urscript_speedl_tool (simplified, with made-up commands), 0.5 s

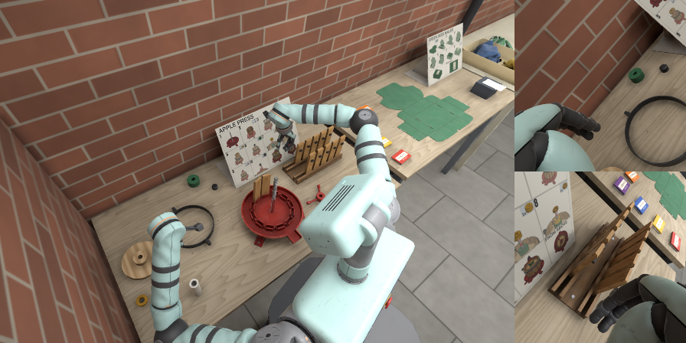R 130 858 858, -29 94 -18, 84 34 43, 25, tips 13 21 105, 17 58 105, 4 58 105. L -232 821 440, 5 100 1, 49 -1 -87, 81, tips 13 10 103, 18 -89 104, 3 -90 105. Base. Camera 1092, 2 76 65, 100 -3 0

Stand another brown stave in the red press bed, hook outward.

right: speedl(in_tool([-0.044, 0.232, -0.043, -0.58, -0.67, -2.34]), a=5)
right: rq_move(175)
right: set_thumb([0.000, 0.000, 0.000])
right: set_index([0.000, 0.000, 0.000])
right: set_middle([0.000, 0.000, 0.000])
left: speedl(in_tool([0.001, 0.000, 0.000, 0.00, 0.00, 0.00]), a=5)
left: rq_move(0)
left: set_thumb([0.000, 0.000, 0.000])
left: set_index([0.000, 0.000, 0.000])
left: set_middle([0.000, 0.000, 0.000])
set_base([0.000, 0.000, 0.000])
